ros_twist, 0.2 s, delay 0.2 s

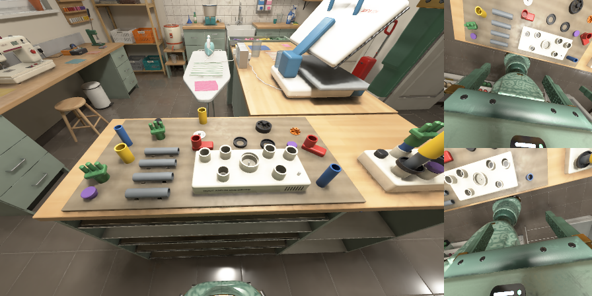R 326 -250 359, 0 0 -100, 0 -100 0, 110. L 376 80 457, 5 0 -100, 1 -100 0, 110. Base. Camera 164 -3 429, 69 -2 -72, -3 -100 0

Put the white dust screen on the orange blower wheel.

right_twist: {linear: {x: 0.113, y: -0.030, z: -0.099}, angular: {x: 0.00, y: -0.01, z: -0.26}}
right_gripper: {position: 0.055}
left_twist: {linear: {x: 0.083, y: 0.003, z: -0.120}, angular: {x: 0.00, y: -0.01, z: 0.36}}
left_gripper: {position: 0.058}
cmd_vel: {linear: {x: 0.000, y: 0.000}, angular: {z: 0.00}}
